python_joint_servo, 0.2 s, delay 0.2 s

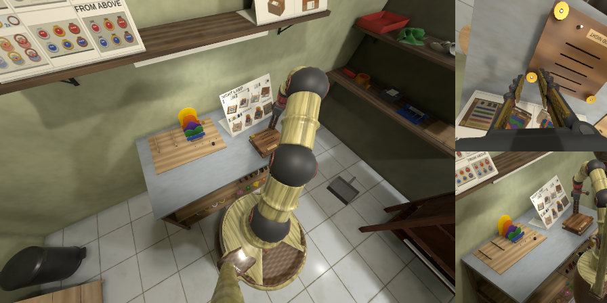R joints 45 30 28 72 1 49 -70, 510 -472 84, 1 0 -100, -43 90 0, 33. Torso joints 196. Base. Camera 38 152 874, 46 -26 -85, -49 -87 0
arm.servo_j([0.782, 0.530, 0.486, 1.264, 0.009, 0.850, -1.227])
arm.gripper.move(0.033)
torso.move(0.196)
base.move(0.000, 0.000, 0.000)

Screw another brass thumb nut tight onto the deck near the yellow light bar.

arm.servo_j([0.780, 0.534, 0.484, 1.260, 0.004, 0.857, -2.193])
